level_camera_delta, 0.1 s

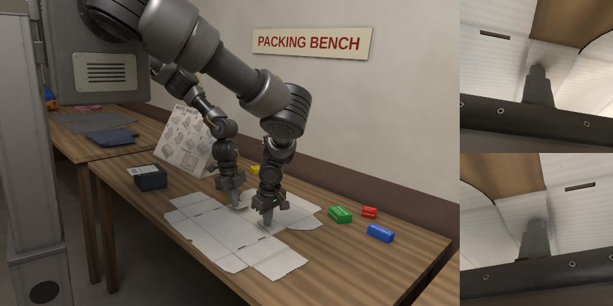R 146 557 959, 3 98 21, -78 16 -60, 0. L 40 557 1088, 21 98 -1, 75 -16 64, 0. Base. Camera 583, 1 32 95, 100 -4 0

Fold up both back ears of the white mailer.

R508477490502500501501 L494477510498500499501 B500500500
